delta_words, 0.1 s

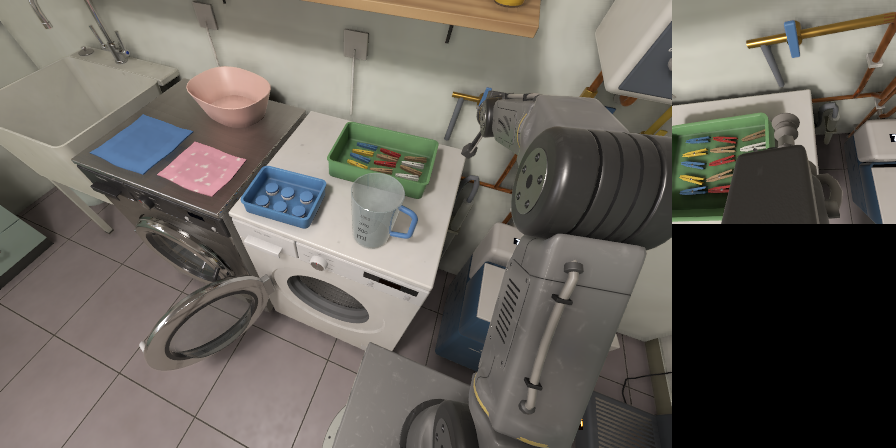R 365 425 654, 25 47 85, 96 1 -29, 40. Camera 1528, 0 81 59, 100 0 0

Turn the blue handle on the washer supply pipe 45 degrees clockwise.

R right 8 down 17 away 46 tipaway 5 tipright 2
